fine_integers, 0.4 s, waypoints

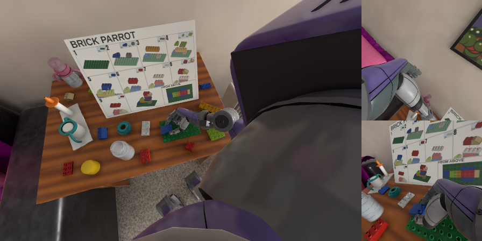R 293 -130 35, 14 75 -64, 97 -24 -8, 14, tips 16 29 124, 15 70 125, 7 45 62, -10 44 55. L 418 336 465, 41 -83 -39, -90 -43 -4, 96, tips 15 12 123, 21 -106 124, 4 -106 125, -13 -107 122. Base. Head -40 66. Camera 115 -38 551, 31 -26 -91, -64 -77 0
29294,-13040,3543,-19365,-14537,-8272,1366,1599,2860,12353,1474,6961,12486,670,4490,6231,-1008,4352,5526,41791,33631,46505,18703,-12195,12703,9600,1503,1197,12309,2111,-10564,12424,397,-10617,12530,-1255,-10691,12154,0,0,0,-6958,11517

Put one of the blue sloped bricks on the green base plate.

29454,-13362,2995,-18989,-14894,-8059,9,2032,6659,10554,2241,2810,10447,668,4492,6223,-1006,4356,5519,41815,33641,46433,18706,-12186,12691,9600,1500,1196,12309,2112,-10563,12425,396,-10616,12531,-1257,-10691,12154,-2,2,0,-6952,11514
